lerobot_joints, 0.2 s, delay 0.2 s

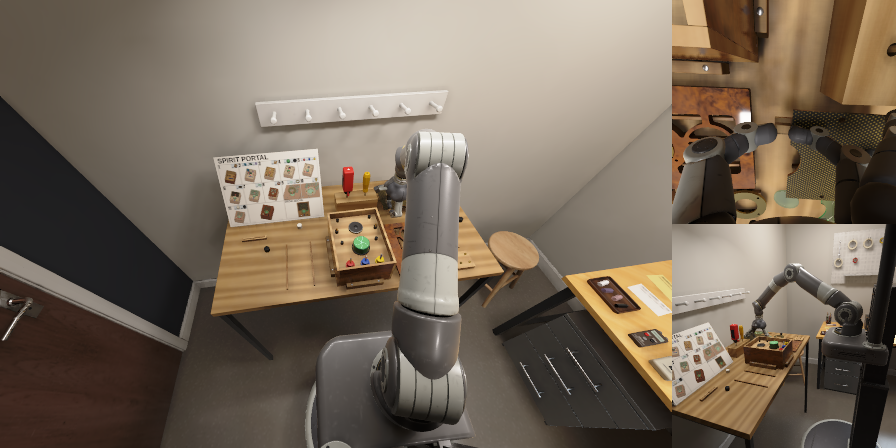R joints 13 53 -3 77 -8 58 -38, 707 -158 54, 3 5 -100, 100 5 4, 13, tips 0 -21 160, 30 126 156, 0 16 161, -30 121 160. Torso joints 859. Base. Head -5 50. Camera 16 149 823, 63 -6 -77, -9 -100 0
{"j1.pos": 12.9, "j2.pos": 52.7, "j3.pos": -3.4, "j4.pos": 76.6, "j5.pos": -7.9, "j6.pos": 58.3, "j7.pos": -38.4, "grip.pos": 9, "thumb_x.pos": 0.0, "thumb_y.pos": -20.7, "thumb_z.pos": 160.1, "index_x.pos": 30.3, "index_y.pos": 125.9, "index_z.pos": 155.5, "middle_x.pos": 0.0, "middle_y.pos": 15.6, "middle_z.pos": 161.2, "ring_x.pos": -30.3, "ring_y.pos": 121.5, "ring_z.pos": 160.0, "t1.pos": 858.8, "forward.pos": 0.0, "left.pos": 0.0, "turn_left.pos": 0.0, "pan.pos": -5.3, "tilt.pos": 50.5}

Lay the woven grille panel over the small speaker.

{"j1.pos": 12.8, "j2.pos": 51.1, "j3.pos": -3.6, "j4.pos": 76.6, "j5.pos": -8.6, "j6.pos": 60.2, "j7.pos": -38.8, "grip.pos": 0, "thumb_x.pos": 0.0, "thumb_y.pos": 5.0, "thumb_z.pos": 140.8, "index_x.pos": 30.3, "index_y.pos": 126.8, "index_z.pos": 155.8, "middle_x.pos": 0.0, "middle_y.pos": -22.4, "middle_z.pos": 130.2, "ring_x.pos": -30.3, "ring_y.pos": 122.2, "ring_z.pos": 159.4, "t1.pos": 858.8, "forward.pos": 0.0, "left.pos": 0.0, "turn_left.pos": 0.0, "pan.pos": -5.4, "tilt.pos": 50.5}
